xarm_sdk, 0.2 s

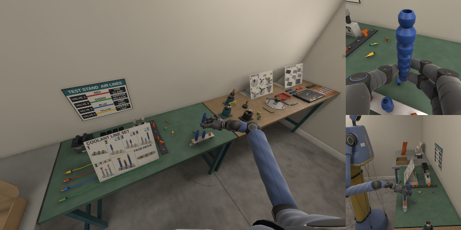R 818 -348 1047, 69 50 -53, 57 -82 -2, 16, tips 0 -20 176, 15 19 178, -15 18 178. Camera 139 -17 1760, 75 -8 -66, -11 -99 0
arm.set_servo_cartesian([817.7, -348.4, 1046.6, -177.4, -58.1, 32.7])
arm.set_gripper_position(88)
arm.move_thumb(0.0, -19.9, 176.0)
arm.move_index(15.2, 19.0, 177.7)
arm.move_middle(-15.2, 17.6, 177.5)

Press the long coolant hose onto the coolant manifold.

arm.set_servo_cartesian([794.4, -390.1, 1047.2, -177.4, -57.1, 31.2])
arm.set_gripper_position(4)
arm.move_thumb(0.0, -1.6, 168.3)
arm.move_index(15.2, 4.1, 172.3)
arm.move_middle(-15.2, 4.6, 172.8)
